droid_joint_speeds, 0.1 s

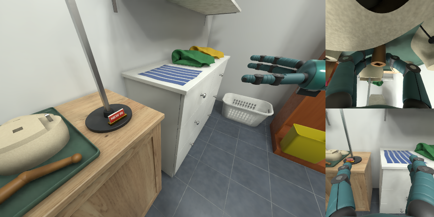R joints -54 44 26 128 -5 22 142, 268 -430 984, 96 26 -4, 26 -96 8, 126, tips 0 -75 146, 12 74 147, -12 74 147. L joints 61 72 -76 84 -55 45 21, 501 281 835, 17 -56 -81, 96 29 0, 23, tips 0 19 145, 12 -21 146, -12 -20 146. Torso joints 487. Base. Head -38 34. Camera 178 -54 1063, 65 -51 -57, -61 -79 0

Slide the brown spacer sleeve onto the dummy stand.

[0.00, 0.00, 0.00, 0.00, 0.00, 0.00, 0.00, 0.00, 0.000, 0.000, 0.000, 0.000, 0.000, 0.000, 0.000, 0.000, 0.000, 0.10, 0.12, -0.02, 0.21, -0.06, -0.03, 0.23, 0.94, 0.000, 0.000, 0.000, 0.000, 0.000, 0.000, 0.000, 0.000, 0.000, 0.000, 0.000, 0.000, 0.00, 0.00, 0.00]
